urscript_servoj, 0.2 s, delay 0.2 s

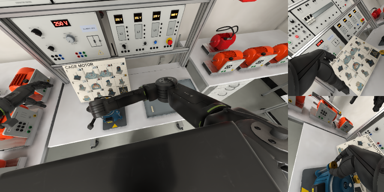R joints 59 -4 -94 95 29 -68 56, 359 215 180, -1 0 -100, 64 76 0, 11, tips 12 23 105, 12 56 106, 6 38 58, -9 34 52, -18 33 47. L joints -27 51 39 123 84 -54 -22, 430 382 337, 38 -18 -91, -82 38 -42, 81, tips 13 10 103, 18 -89 104, 3 -90 105, -11 -90 102, -24 -88 86. Torso joints 797. Base. Camera 119 -11 721, 49 -10 -87, -20 -98 0
servoj([1.0290, -0.0676, -1.6470, 1.6563, 0.5108, -1.1805, 0.9743]) # right
rq_move(221) # right
set_thumb([0.012, 0.023, 0.105]) # right
set_index([0.012, 0.056, 0.106]) # right
set_middle([0.006, 0.038, 0.058]) # right
set_ring([-0.009, 0.034, 0.052]) # right
set_little([-0.018, 0.033, 0.047]) # right
servoj([-0.4642, 0.8962, 0.6845, 2.1475, 1.4642, -0.9414, -0.3807]) # left
rq_move(0) # left
set_thumb([0.013, 0.010, 0.103]) # left
set_index([0.018, -0.089, 0.104]) # left
set_middle([0.003, -0.090, 0.105]) # left
set_ring([-0.011, -0.090, 0.102]) # left
set_little([-0.024, -0.088, 0.086]) # left
set_torso([0.797])
set_base([0.000, 0.000, 0.0000])

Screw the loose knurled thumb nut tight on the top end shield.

servoj([1.0293, -0.0689, -1.6467, 1.6555, 0.5121, -1.1816, 0.9745]) # right
rq_move(208) # right
set_thumb([0.003, 0.022, 0.105]) # right
set_index([0.022, 0.058, 0.105]) # right
set_little([-0.017, 0.034, 0.048]) # right
servoj([-0.4637, 0.8966, 0.6836, 2.1469, 1.4640, -0.9411, -0.3805]) # left
set_base([0.000, 0.000, 0.0001])
